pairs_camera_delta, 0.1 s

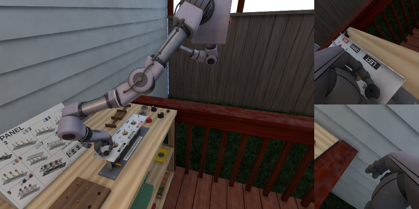R 28 -323 1386, 5 87 49, -93 -14 33, 96, tips 15 -12 123, 26 105 124, 5 106 125, -16 106 122, -40 102 103. L -240 221 763, 5 87 49, -61 41 -68, 11, tips 15 -27 124, 22 -62 126, 5 -45 63, -12 -43 56, -28 -40 51. Base. Camera 686, -4 -87 -49

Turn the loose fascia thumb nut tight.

R: position x=+0 y=+0 z=+0 thumb thumb_x=+0 thumb_y=+0 thumb_z=+0 | L: position x=+0 y=+0 z=+0 rotation rx=+0.0 ry=-0.8 rz=-0.4 grip=-1 thumb thumb_x=+1 thumb_y=+0 thumb_z=+0 index index_x=+0 index_y=-1 index_z=+0 middle middle_x=+0 middle_y=+0 middle_z=+0 ring ring_x=+0 ring_y=+0 ring_z=+0 little little_x=+0 little_y=+0 little_z=+0 | base forward=+0 left=+0 turn_left=+0.0
